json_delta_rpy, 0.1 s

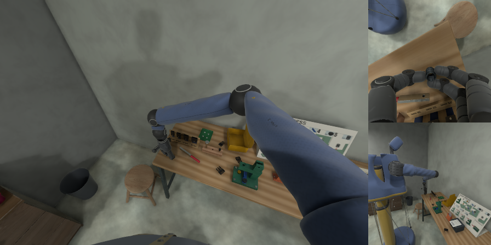R 641 235 37, 10 -8 -99, 64 77 0, 8, tips 0 -18 158, 15 19 160, -15 6 159. Base. Camera 138 16 882, 69 15 -70, 20 -98 0

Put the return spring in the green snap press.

{"arm": {"position": {"x": -0.6, "y": -4.0, "z": 2.9}, "rotation": {"roll": 0.6, "pitch": -0.4, "yaw": -0.5}, "grip": 0.00}}
